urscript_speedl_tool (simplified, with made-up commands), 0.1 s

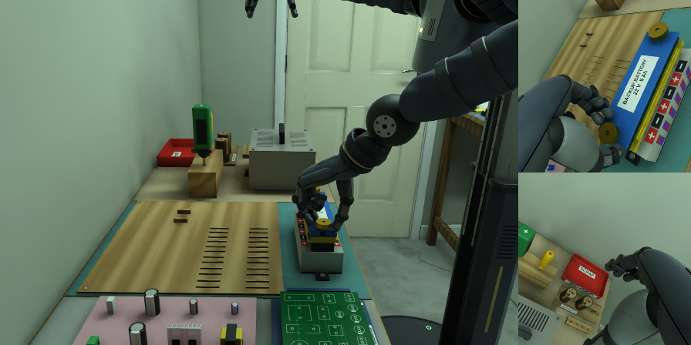R 35 -7 1182, 0 100 0, -100 0 6, 96, tips 15 -12 123, 21 106 124, 4 106 125, -13 107 122, -28 104 102. L 114 331 651, 0 100 1, 80 0 -60, 32, tips 15 -24 124, 24 -71 126, 6 -70 125, -10 -40 66, -22 -39 60. Base. Camera 430, 0 35 94, 100 -1 0

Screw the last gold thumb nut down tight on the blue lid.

right: speedl(in_tool([0.000, 0.000, 0.000, 0.00, 0.00, 0.00]), a=5)
right: rq_move(0)
right: set_thumb([0.000, 0.000, 0.000])
right: set_index([0.000, 0.000, 0.000])
right: set_middle([0.000, 0.000, 0.000])
right: set_ring([0.000, 0.000, 0.000])
right: set_little([0.000, 0.000, 0.000])
left: speedl(in_tool([0.006, 0.002, -0.002, 0.00, -0.03, -0.66]), a=5)
left: rq_move(186)
left: set_thumb([-0.005, -0.046, -0.005])
left: set_index([0.000, 0.040, 0.000])
left: set_middle([0.000, 0.049, 0.000])
left: set_ring([0.000, 0.000, 0.000])
left: set_little([0.000, 0.000, 0.000])
set_base([0.000, 0.000, 0.00])
